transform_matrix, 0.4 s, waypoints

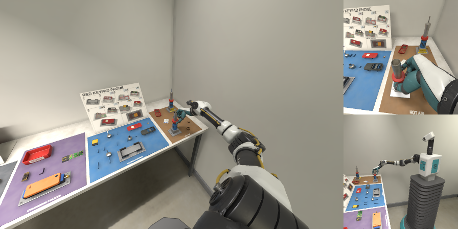R 513 -539 114, 26 58 -77, 92 -40 0, 23, tips 15 20 124, 15 72 125, 7 44 73, -10 40 65, -21 39 58. Base. Head -43 35. Camera 74 -67 638, 57 -56 -59, -69 -73 2
matrix: 0.308 0.916 0.256 0.513 0.706 -0.400 0.584 -0.539 0.637 0.001 -0.770 0.114; gripper: 0.023; thumb: 0.015 0.020 0.124; index: 0.015 0.072 0.125; middle: 0.007 0.044 0.073; ring: -0.010 0.040 0.065; little: -0.021 0.039 0.058
base: 0.000 0.000 0.000
head: -0.758 0.605

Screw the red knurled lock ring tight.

matrix: 0.446 0.816 0.368 0.512 0.627 -0.578 0.522 -0.539 0.639 -0.002 -0.770 0.114; gripper: 0.007; thumb: 0.017 0.043 0.119; index: 0.018 0.049 0.119; middle: 0.007 0.044 0.069; ring: -0.010 0.040 0.061; little: -0.020 0.039 0.055
